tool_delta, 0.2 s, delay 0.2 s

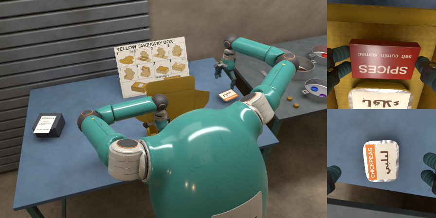R 310 887 1178, 0 100 0, -49 0 87, 100, tips 0 -59 145, 12 58 147, -12 58 147. L -36 985 856, 1 100 0, -22 0 98, 76, tips 0 50 145, 12 -42 143, -12 -43 146. Base. Camera 1029, -2 68 74, 100 3 0

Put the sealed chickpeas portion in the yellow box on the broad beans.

R500500500500500500501t500500500i500500500m500500500 L500499520500500500485t500494500i500505499m500504500 B500500500
